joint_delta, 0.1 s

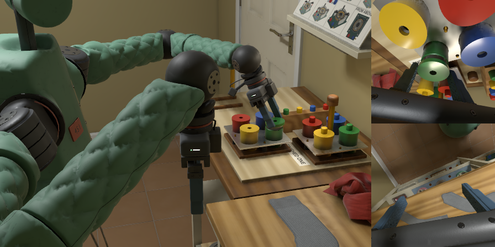R joints 114 86 -85 136 -68 108 -127, 447 -424 1124, 0 0 -100, 0 100 0, 110. L joints 77 61 -73 125 71 -75 36, 708 225 951, 41 -22 -89, 48 88 0, 59. Torso joints 583. Base. Camera 436 -1180 1603, 0 91 -42, 100 -1 -4

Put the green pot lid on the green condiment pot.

L497502499501497502500491 B500500500
